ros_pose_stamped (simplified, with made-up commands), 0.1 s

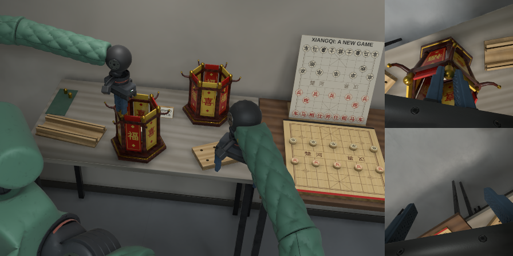R 499 -434 299, 0 0 -100, 0 100 0, 110. L 641 88 226, 0 0 -100, 13 99 0, 16. Base. Camera -432 -790 1256, 68 37 -63, 51 -86 4
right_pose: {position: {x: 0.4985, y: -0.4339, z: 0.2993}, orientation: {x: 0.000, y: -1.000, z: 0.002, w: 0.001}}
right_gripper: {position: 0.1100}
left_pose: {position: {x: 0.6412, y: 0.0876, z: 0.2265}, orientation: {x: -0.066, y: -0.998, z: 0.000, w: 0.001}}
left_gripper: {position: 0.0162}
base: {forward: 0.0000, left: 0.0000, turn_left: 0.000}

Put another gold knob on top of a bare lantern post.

right_pose: {position: {x: 0.4984, y: -0.4340, z: 0.2992}, orientation: {x: 0.000, y: -1.000, z: 0.003, w: 0.002}}
left_pose: {position: {x: 0.6409, y: 0.0880, z: 0.2232}, orientation: {x: -0.066, y: -0.998, z: 0.000, w: 0.001}}
left_gripper: {position: 0.0000}
base: {forward: 0.0000, left: -0.0001, turn_left: 0.000}
